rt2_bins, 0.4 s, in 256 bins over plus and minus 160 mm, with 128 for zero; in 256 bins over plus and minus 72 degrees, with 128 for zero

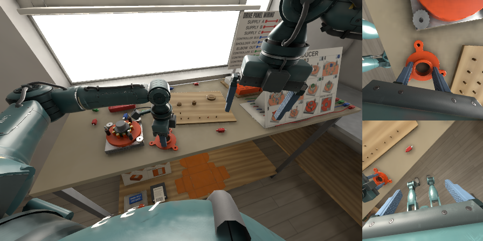R 408 -86 219, 0 0 -100, 0 -100 0, 110. L 415 169 20, 1 0 -100, 99 16 1, 49. Base. Camera 109 22 427, 71 19 -68, 26 -97 0

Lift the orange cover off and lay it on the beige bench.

0 128 128 128 128 128 128 0 128 128 127 128 128 128 117 128 128 128
